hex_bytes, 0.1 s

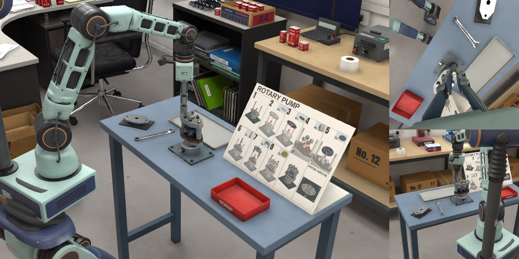R -26 805 1600, -1 100 0, -1 0 100, 12. Base. Camera 981, 1 49 87, 100 -2 0

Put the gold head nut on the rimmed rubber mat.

8007F87FB800800800F3A800800800
